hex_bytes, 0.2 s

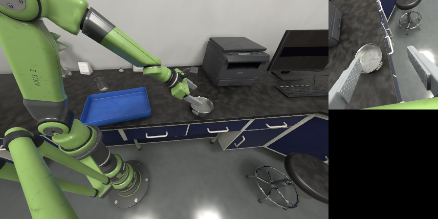R 142 311 374, 77 62 16, 7 16 -98, 85. Camera 1386, 0 73 68, 100 0 0

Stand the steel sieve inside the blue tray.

7FC7A194D88579F74147F
